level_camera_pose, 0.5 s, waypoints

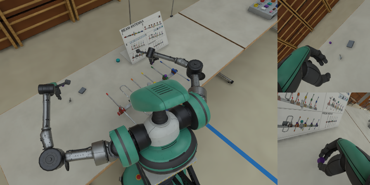R 90 1097 1100, 1 100 0, 34 0 94, 12, tips 15 34 124, 24 61 126, 6 60 125, -10 41 57, -22 41 52. L -495 920 652, 1 100 0, 47 0 -88, 28, tips 15 -25 124, 23 -68 126, 6 -69 125, -10 -40 66, -21 -39 59. Base. Camera 1157, -1 81 59, 100 2 0
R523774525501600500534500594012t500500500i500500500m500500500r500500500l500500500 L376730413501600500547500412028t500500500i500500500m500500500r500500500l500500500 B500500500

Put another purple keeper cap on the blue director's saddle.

R531751511501600500544500590000t501511497i499493498m500495498r499502499
